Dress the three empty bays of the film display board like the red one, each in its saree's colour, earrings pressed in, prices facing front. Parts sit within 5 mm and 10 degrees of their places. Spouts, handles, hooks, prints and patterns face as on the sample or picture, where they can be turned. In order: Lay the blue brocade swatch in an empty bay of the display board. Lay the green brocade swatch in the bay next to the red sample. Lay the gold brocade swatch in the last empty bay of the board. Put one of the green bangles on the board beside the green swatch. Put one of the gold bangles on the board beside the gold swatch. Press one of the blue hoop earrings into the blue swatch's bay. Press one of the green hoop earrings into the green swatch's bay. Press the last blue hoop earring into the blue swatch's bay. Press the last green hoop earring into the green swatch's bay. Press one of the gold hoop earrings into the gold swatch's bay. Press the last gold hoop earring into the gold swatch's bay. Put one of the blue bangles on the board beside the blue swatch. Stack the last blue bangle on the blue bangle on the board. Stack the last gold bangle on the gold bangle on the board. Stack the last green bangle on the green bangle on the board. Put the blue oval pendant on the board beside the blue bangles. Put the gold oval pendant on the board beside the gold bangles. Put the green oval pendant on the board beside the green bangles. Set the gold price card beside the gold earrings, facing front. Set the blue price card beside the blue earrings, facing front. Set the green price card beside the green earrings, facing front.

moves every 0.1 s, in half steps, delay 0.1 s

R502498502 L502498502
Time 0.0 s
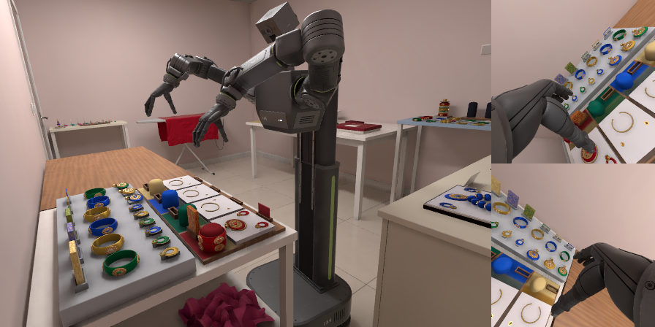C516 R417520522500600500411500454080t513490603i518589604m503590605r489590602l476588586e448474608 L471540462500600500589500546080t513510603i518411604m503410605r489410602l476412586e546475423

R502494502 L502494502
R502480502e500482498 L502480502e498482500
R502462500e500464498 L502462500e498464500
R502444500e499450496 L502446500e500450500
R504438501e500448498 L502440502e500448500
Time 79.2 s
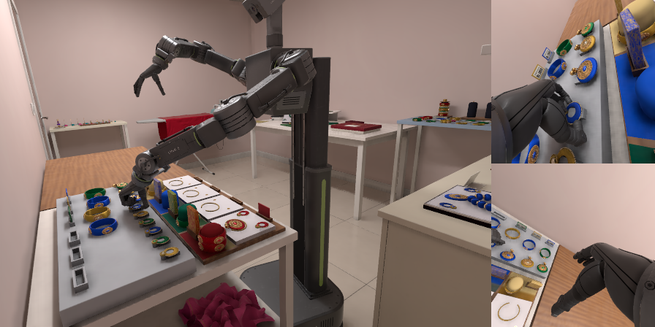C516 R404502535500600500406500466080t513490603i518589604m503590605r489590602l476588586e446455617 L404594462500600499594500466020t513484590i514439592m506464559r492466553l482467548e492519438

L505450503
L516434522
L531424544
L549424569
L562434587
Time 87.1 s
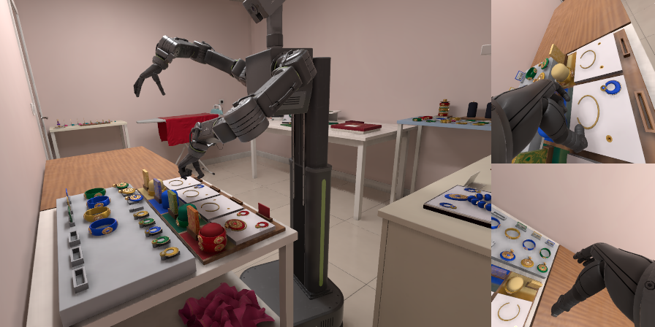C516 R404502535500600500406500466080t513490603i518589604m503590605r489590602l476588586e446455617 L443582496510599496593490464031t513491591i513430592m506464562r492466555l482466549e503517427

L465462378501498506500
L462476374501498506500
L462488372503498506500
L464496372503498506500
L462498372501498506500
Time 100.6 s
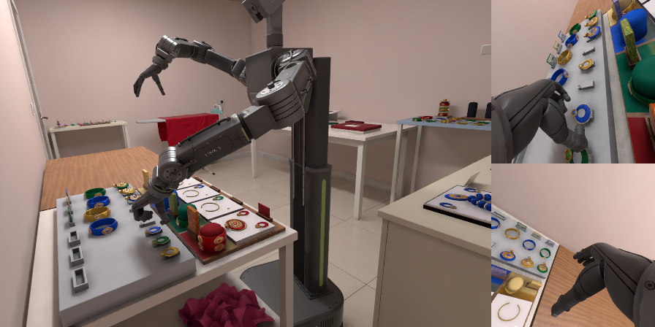C516 R404502535500600500406500466080t513490603i518589604m503590605r489590602l476588586e446455617 L432589419500600500593500464031t513491591i513431591m505463563r492466556l482467550e519513417

hold
hold
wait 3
L503498504
hold
hold
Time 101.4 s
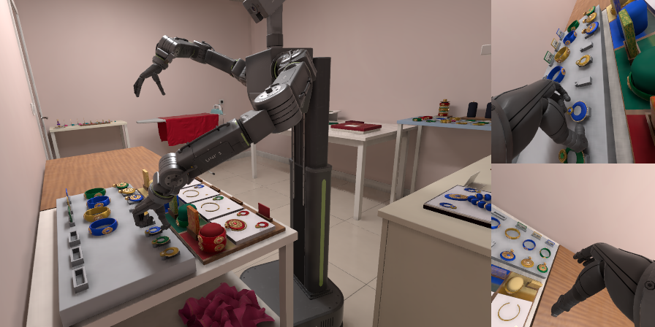C516 R404502535500600500406500466080t513490603i518589604m503590605r489590602l476588586e446455617 L432591419500600500593500464031t513491591i513431591m505463563r492466556l482467550e519514417

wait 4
L501510506t500495499i500505500
L500520510
L500520510t500495499i500505500
L501512506t500496500i500505500
Li501505500e496498503
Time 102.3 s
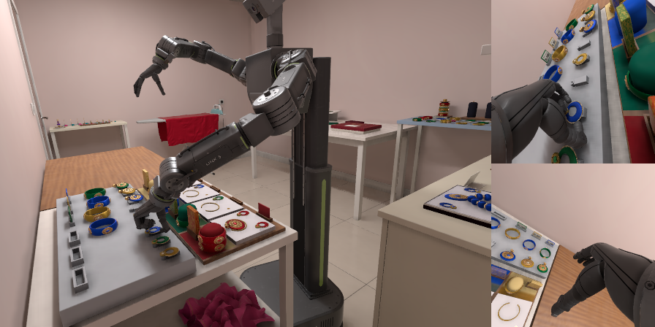C516 R404502535500600500406500466080t513490603i518589604m503590605r489590602l476588586e446455617 L432594420500600500593500464023t513485590i513437591m505463563r492466556l482467550e518515419

Li501505500
Lt500502500i500501500
Lt500500499m501500498r500500498l500500499
Lt500499500m501500497l500500498
Lt500497500i500502500r500500497
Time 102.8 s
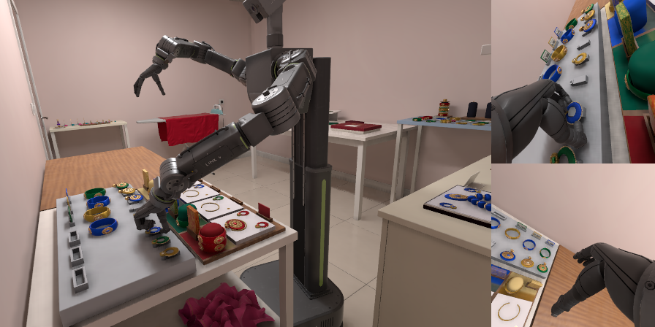C516 R404502535500600500406500466080t513490603i518589604m503590605r489590602l476588586e446455617 L432595420500600500593500464022t513485590i514439592m505463561r492466554l482467549e518515418

Li500503499m500500498l500500498
Lm500500498l500499499
Lr500499499
hold
hold
L502490502
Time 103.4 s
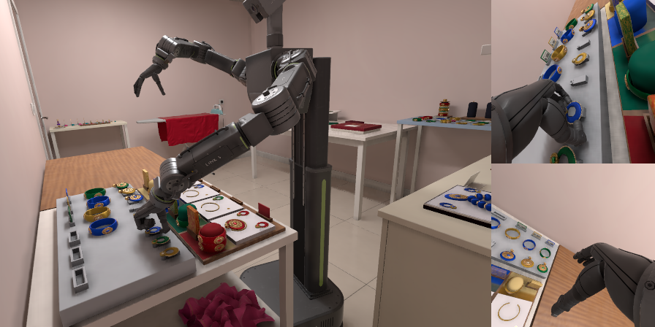C516 R404502535500600500406500466080t513490603i518589604m503590605r489590602l476588586e446455617 L432595420500600500593500464020t513484591i514439591m506463558r492466552l482466547e518515418

L502480502
L502464502
L503450506
L510436525
L518428550
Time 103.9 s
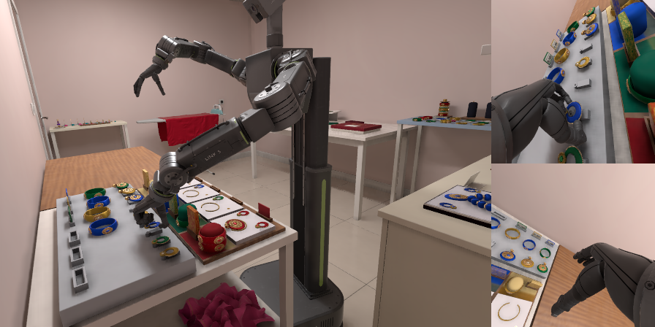C516 R404502535500600500406500466080t513490603i518589604m503590605r489590602l476588586e446455617 L432588421500600500593500464020t513484591i514439591m506463558r492465552l482466547e520510416

L531428580e533448477
L538436601e527454481
L543456617e522466486
L544474625e513488494
L547490628
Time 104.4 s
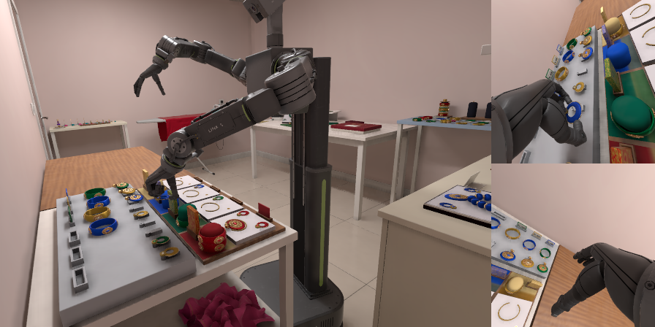C516 R404502535500600500406500466080t513490603i518589604m503590605r489590602l476588586e446455617 L439575440500600499594500465020t513484591i514439591m506463558r492465552l482466547e526502412

L547498630
L547508628
L544516627
L544528623
L543538621
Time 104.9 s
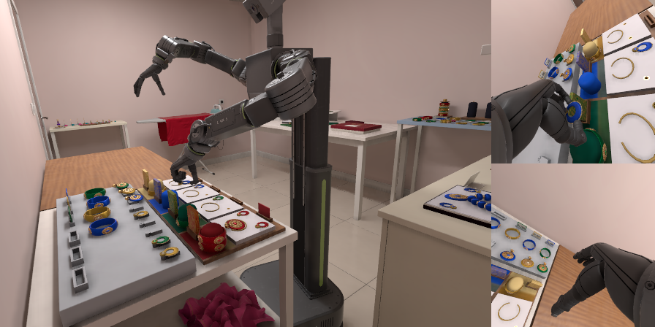C516 R404502535500600500406500466080t513490603i518589604m503590605r489590602l476588586e446455617 L449576468500600499593500464020t513484591i514439591m506463558r492465552l482466547e524509414

L543544621
L543544619500498502500e462572544
L542544613
L539544603
L529550578
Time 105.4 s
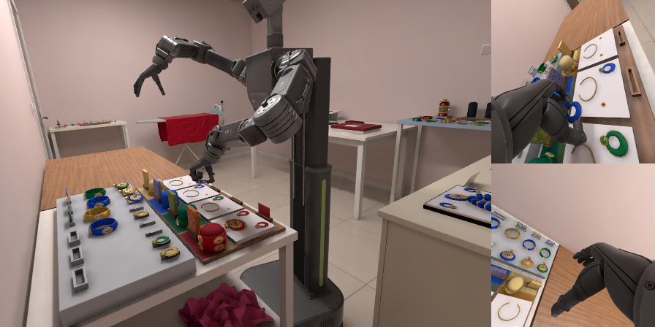C516 R404502535500600500406500466080t513490603i518589604m503590605r489590602l476588586e446455617 L458586494500600499594500465020t513484591i514439591m506463558r492465552l482466547e517525424

L520554549
L510548523
L505536507
L502520500
hold
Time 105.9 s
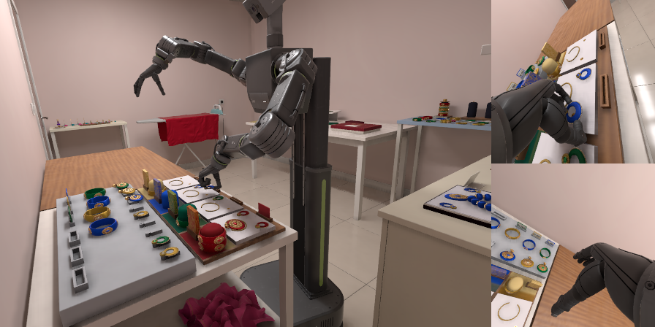C516 R404502535500600500406500466080t513490603i518589604m503590605r489590602l476588586e446455617 L460596502500600500594500465020t513484591i514439591m506463558r492465552l482466547e516533429

hold
hold
hold
hold
hold
L502500498
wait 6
L504502501500502498500
L504504501499504496500
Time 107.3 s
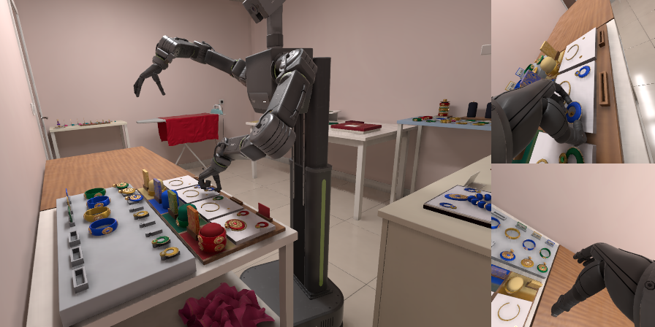C516 R404502535500600500406500466080t513490603i518589604m503590605r489590602l476588586e446455617 L460597502500600500594500465020t513484591i514439591m506463558r492465552l482466547e516533429

L504510501
L502512502
L502510502
hold
hold
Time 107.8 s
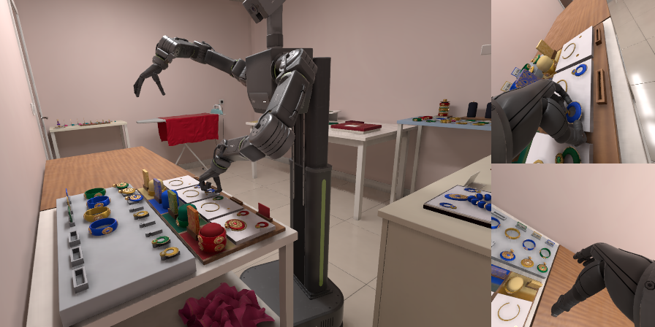C516 R404502535500600500406500466080t513490603i518589604m503590605r489590602l476588586e446455617 L461599502501600499593499464020t513484591i514439591m506463558r492465552l482466547e516533430

hold
Li500502500
Li500501500
Lt500501500i500499500
Lt500502500
Lt500503500i500498500
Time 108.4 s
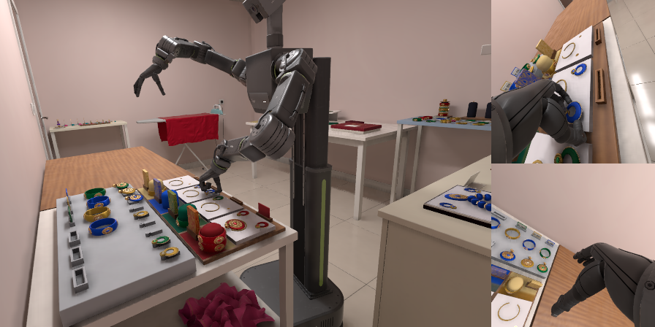C516 R404502535500600500406500466080t513490603i518589604m503590605r489590602l476588586e446455617 L461599502501600499593499464021t513484591i514438592m506463558r492465552l482466547e516533430

Li500499500
Lt500501500i500499500
Lt500499500i500499500m500500502r500500502l500500501
Lm500500503
Lm500500503l500500501
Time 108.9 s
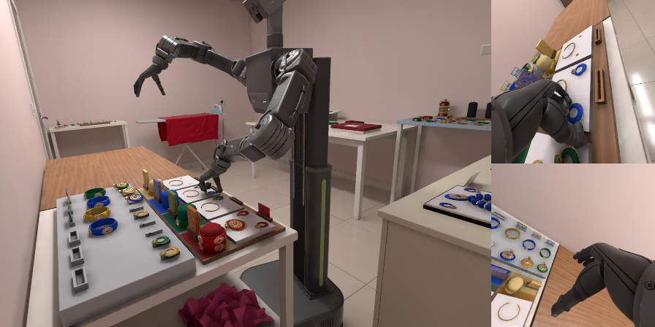C516 R404502535500600500406500466080t513490603i518589604m503590605r489590602l476588586e446455617 L461599502501600499593499464023t513486591i514436592m506463560r492466553l482466548e516533430

Lm500500502r500500502l500500501
hold
Lm500500501
Lr500501501l500501501
L502498500t500502500i500497500
L502490498498500498500t499503500i499496500
L505482493497500496500e489482492
L511480480494500487500t500502500
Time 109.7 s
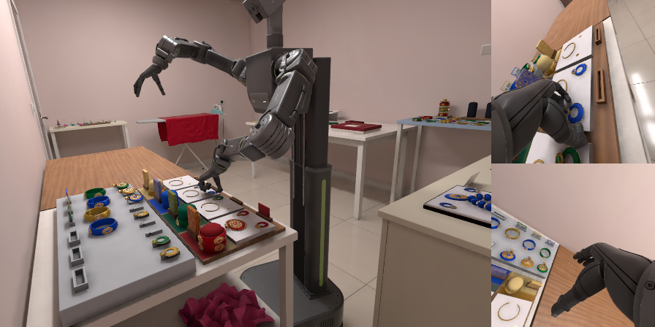C516 R404502535500600500406500466080t513490603i518589604m503590605r489590602l476588586e446455617 L461598502502600498593497464027t513488591i513433592m506463562r492466556l482467550e515532429

L515486467493500479500
L514496472493500481500
L508504485496500488500
L505508495
L502510500
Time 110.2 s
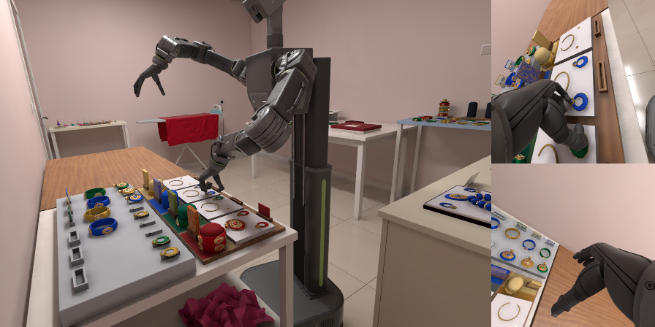C516 R404502535500600500406500466080t513490603i518589604m503590605r489590602l476588586e446455617 L463597497513599495592486464029t513489591i513432592m506463562r492466556l482467550e514528427

hold
hold
hold
L504484501t500502500i500497500
L503466495
L496448472i500498500
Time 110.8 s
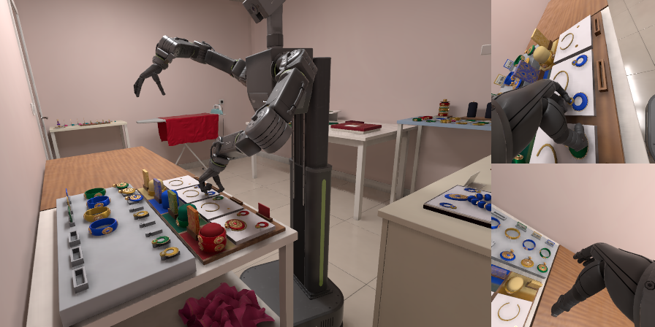C516 R404502535500600500406500466080t513490603i518589604m503590605r489590602l476588586e446455617 L463597497513599495592486464030t513490591i513431591m506463562r492466556l482467550e514527427

L487442445500500502500
L481446416501500504500
L478450396503500504500
L474452387503500506500e549428452
L474452385
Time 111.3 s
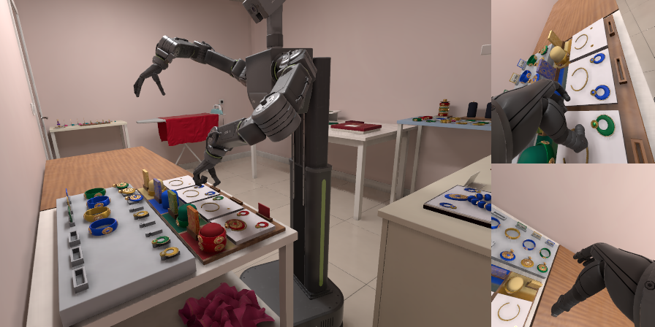C516 R404502535500600500406500466080t513490603i518589604m503590605r489590602l476588586e446455617 L460585482511599496592488464032t513491591i513430591m506463562r492466556l482467550e522514417

L474454385501500506500
L474458385
L473470383501500506500
L473482381
L473492379503500506500
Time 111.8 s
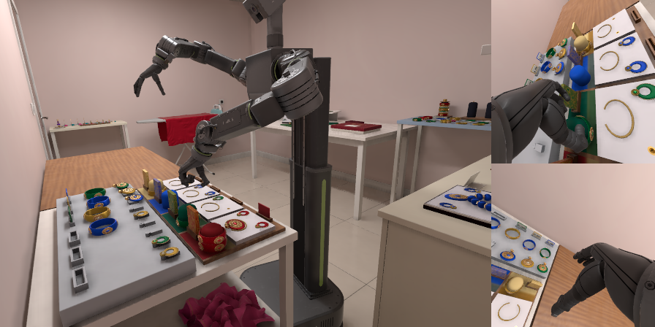C516 R404502535500600500406500466080t513490603i518589604m503590605r489590602l476588586e446455617 L454577456507600497593492464032t513491591i513430591m506463562r492466556l482467550e532503411

L472496377503498506500
L470498377501498506500
L473500379501500506500
L473512383501500506500
L474524385501500506500
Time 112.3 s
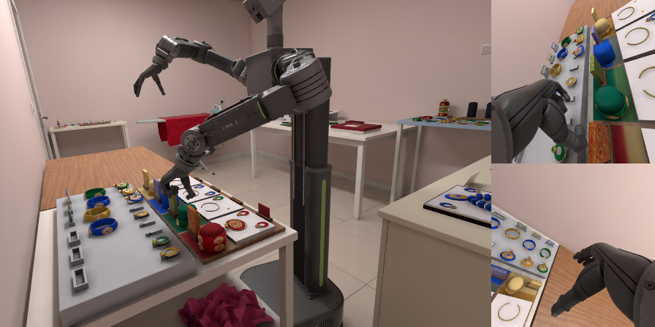C516 R404502535500600500406500466080t513490603i518589604m503590605r489590602l476588586e446455617 L447576428504600499593496464032t513491591i513430591m506463562r492466556l482467550e534502411

L475536395
L479544408499500504500e460536516
L485550433499500504500e460538518
L491552459e462538518
L497544482
